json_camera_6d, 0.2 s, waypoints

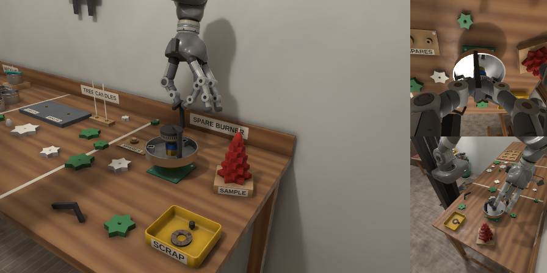R -63 -97 797, -10 98 15, 89 16 -43, 1, tips 0 -14 175, 30 96 176, 0 10 178, -30 94 176. Camera 1239, 5 -90 -43
{"arm": {"position": [-0.063, -0.097, 0.797], "rotation": [0.445, -0.087, 0.891, 0.889, 0.158, -0.429], "gripper": 0.001, "thumb": [0.000, -0.014, 0.175], "index": [0.030, 0.096, 0.176], "middle": [0.000, 0.010, 0.178], "ring": [-0.030, 0.094, 0.176]}}

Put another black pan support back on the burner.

{"arm": {"position": [-0.054, -0.088, 0.784], "rotation": [0.472, 0.060, 0.879, 0.861, 0.180, -0.475], "gripper": 0.000, "thumb": [0.000, 0.008, 0.164], "index": [0.030, 0.096, 0.176], "middle": [0.000, -0.024, 0.157], "ring": [-0.030, 0.094, 0.176]}}
